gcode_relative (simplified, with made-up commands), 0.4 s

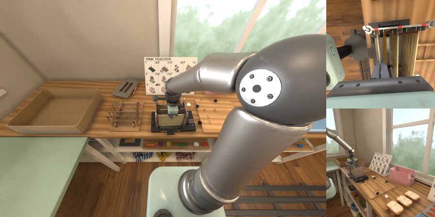R 387 100 955, 0 0 -100, 100 3 0, 2. Base. Camera 9 150 1481, 64 0 -77, 0 -100 0

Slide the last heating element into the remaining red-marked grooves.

G91 G1 X-0.1 Y0.1 Z-0.5 A0.0 B0.0 C0.0 S14.2
